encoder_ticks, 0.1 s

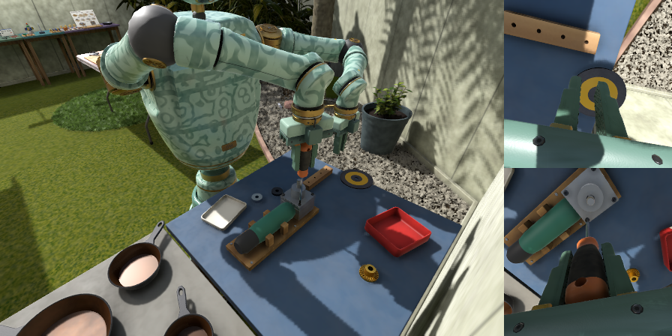R joints 120 1 -118 82 141 -81 111, 477 23 213, 1 -1 -100, 31 95 -1, 30. L joints 77 64 -83 122 109 -103 96, 394 280 114, 0 -1 -100, -11 99 -1, 17. Torso joints 345. Base. Camera 839 -375 585, -67 45 -58, 59 81 -5
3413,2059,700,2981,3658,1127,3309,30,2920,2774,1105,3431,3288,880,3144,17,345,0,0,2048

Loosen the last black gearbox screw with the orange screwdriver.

3413,2061,700,2983,3658,1127,3309,0,2920,2773,1105,3431,3288,879,3144,17,345,0,0,2048
